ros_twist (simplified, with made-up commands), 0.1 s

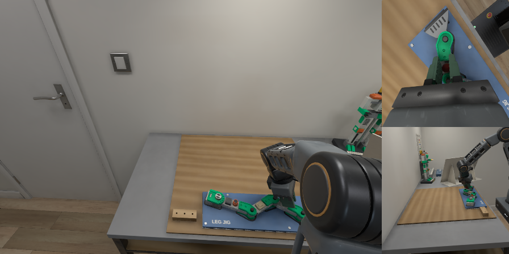R 395 -142 76, -22 -41 -88, -88 48 0, 18. Base. Camera 28 173 622, 82 6 -57, 7 -100 0

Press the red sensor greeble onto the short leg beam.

twist: {linear: {x: 0.000, y: 0.001, z: -0.026}, angular: {x: 0.00, y: 0.00, z: 0.00}}
gripper: {position: 0.000}
cmd_vel: {linear: {x: 0.000, y: 0.000}, angular: {z: 0.00}}
